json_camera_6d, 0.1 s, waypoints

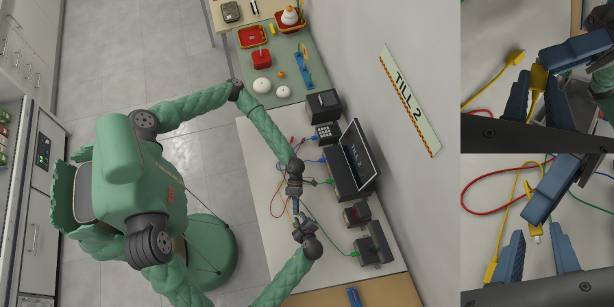R 318 290 1530, -6 -46 89, 61 -72 -33, 29. L 304 268 1543, 4 99 10, -38 11 -92, 18. Base. Camera 2468, -15 -45 -88
{"right": {"position": [0.318, 0.290, 1.530], "rotation": [-0.790, -0.523, -0.320, 0.611, -0.719, -0.332], "gripper": 0.029}, "left": {"position": [0.304, 0.268, 1.543], "rotation": [0.925, -0.001, -0.380, -0.378, 0.109, -0.919], "gripper": 0.018}, "base": [0.000, 0.000, 0.000]}

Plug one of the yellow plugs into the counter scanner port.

{"right": {"position": [0.319, 0.301, 1.509], "rotation": [-0.784, -0.532, -0.320, 0.618, -0.716, -0.324], "gripper": 0.029}, "left": {"position": [0.305, 0.267, 1.542], "rotation": [0.924, -0.003, -0.381, -0.379, 0.109, -0.919], "gripper": 0.000}, "base": [0.000, 0.000, 0.001]}
